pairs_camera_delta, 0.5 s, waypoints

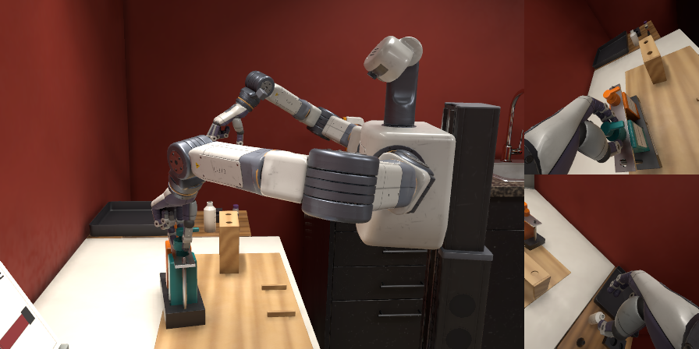R -109 -80 1495, -2 98 20, -97 3 -25, 52, tips 15 13 125, 24 80 126, 7 80 125, -10 40 66, -22 39 59. L -168 139 1018, -1 98 20, 51 18 -84, 28, tips 14 -24 124, 24 -67 126, 6 -67 125, -10 -43 56, -22 -42 51. Base. Camera 1317, 2 -98 -20

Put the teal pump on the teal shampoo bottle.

R: position x=-1 y=+0 z=+0 grip=-1 thumb thumb_x=+0 thumb_y=+0 thumb_z=+0 index index_x=+1 index_y=+0 index_z=+0 middle middle_x=+0 middle_y=+0 middle_z=+0 ring ring_x=+0 ring_y=+0 ring_z=+0 little little_x=+0 little_y=+0 little_z=+0 | L: position x=+0 y=-3 z=+0 rotation rx=-0.2 ry=+0.0 rz=-0.1 grip=+18 thumb thumb_x=+0 thumb_y=+11 thumb_z=+0 index index_x=+0 index_y=-13 index_z=+0 middle middle_x=+0 middle_y=-12 middle_z=+0 ring ring_x=+0 ring_y=+1 ring_z=+2 little little_x=+1 little_y=+1 little_z=+0 | base forward=+0 left=+0 turn_left=+0.0
